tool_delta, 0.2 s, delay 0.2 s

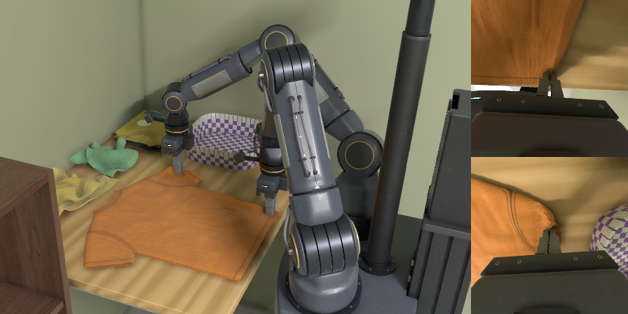R -137 838 1472, 2 100 3, 35 -4 93, 2. L 117 849 1291, 2 100 5, 36 -5 93, 5. Base. Camera 866, 1 48 88, 100 -3 0

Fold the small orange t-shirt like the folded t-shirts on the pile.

R500481467489499500499 L499494491488500500502 B500500500
